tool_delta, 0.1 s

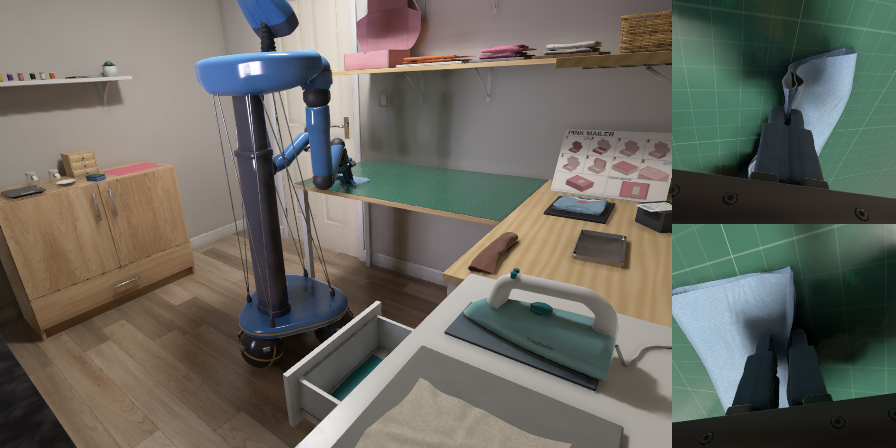R 43 562 2116, 25 93 27, -64 37 -67, 15. L -78 503 2224, 33 94 12, 62 -31 72, 3. Base. Camera 1380, -2 36 93, 100 6 0

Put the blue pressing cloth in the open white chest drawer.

R510500500500500500501 L500500500500500500497 B500500500
